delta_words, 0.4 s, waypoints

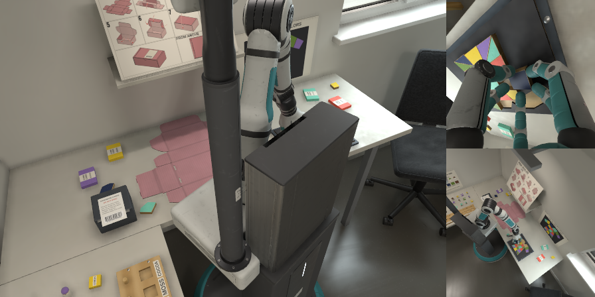R 259 848 960, 36 93 8, -50 11 86, 38, tips 0 -27 147, 26 -8 147, 16 22 147, -16 22 147, -26 -8 147. Base. Camera 1688, -4 68 73, 100 6 0

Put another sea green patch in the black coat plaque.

R right 33 up 1 away 13 tipaway 0 close 1t500500500i500500500m500500500r500500500l500500501
